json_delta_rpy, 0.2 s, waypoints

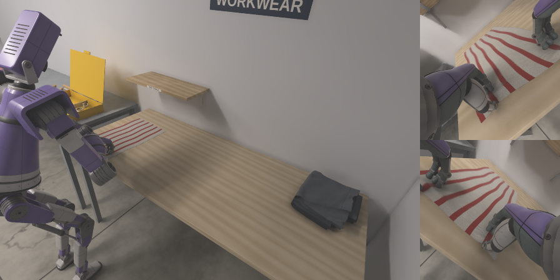R 329 -58 815, 0 0 -100, 100 8 0, 26, tips 15 24 125, 21 66 125, 4 65 125, -13 65 121. L 345 134 815, 1 -1 -100, -98 19 -1, 26, tips 16 -25 124, 21 -66 125, 4 -66 125, -12 -63 122. Base. Camera -288 -1125 1639, 74 42 -53, 53 -84 7

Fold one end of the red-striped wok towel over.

{"right": {"position": {"x": 4.2, "y": -0.5, "z": -3.0}, "rotation": {"roll": -0.1, "pitch": -0.2, "yaw": 0.0}, "grip": 0.15, "thumb": {"thumb_x": 0.0, "thumb_y": 8.0, "thumb_z": -1.0}, "index": {"index_x": 0.0, "index_y": -5.0, "index_z": 0.0}, "middle": {"middle_x": 0.0, "middle_y": -5.0, "middle_z": 0.0}, "ring": {"ring_x": 0.0, "ring_y": -5.0, "ring_z": 0.0}}, "left": {"position": {"x": 2.7, "y": 1.5, "z": -3.0}, "rotation": {"roll": 0.3, "pitch": 0.5, "yaw": 0.1}, "grip": 0.20, "thumb": {"thumb_x": -1.0, "thumb_y": -3.0, "thumb_z": 0.0}, "index": {"index_x": 0.0, "index_y": 5.0, "index_z": 0.0}, "middle": {"middle_x": 0.0, "middle_y": 4.0, "middle_z": 0.0}, "ring": {"ring_x": 0.0, "ring_y": 6.0, "ring_z": 0.0}}, "base": {"forward": -0.1, "left": -0.2, "turn_left": 0.0}}
